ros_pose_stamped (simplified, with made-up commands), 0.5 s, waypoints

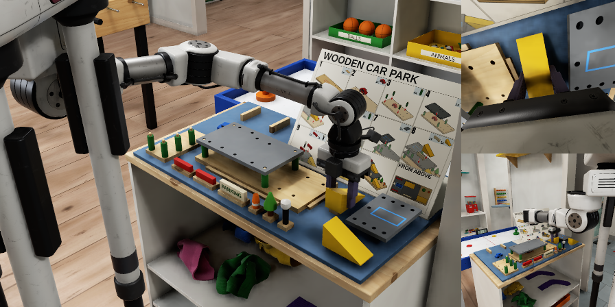R 406 -566 43, 0 0 -100, -59 -81 0, 43. Base. Camera -668 -538 757, 85 18 -49, 18 -98 -4
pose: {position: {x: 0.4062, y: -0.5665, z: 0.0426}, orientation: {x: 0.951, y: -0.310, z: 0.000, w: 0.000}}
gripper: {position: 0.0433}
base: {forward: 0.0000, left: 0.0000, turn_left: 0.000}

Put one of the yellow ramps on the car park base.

pose: {position: {x: 0.4060, y: -0.5664, z: 0.0657}, orientation: {x: 0.933, y: -0.360, z: 0.000, w: 0.000}}
gripper: {position: 0.0335}
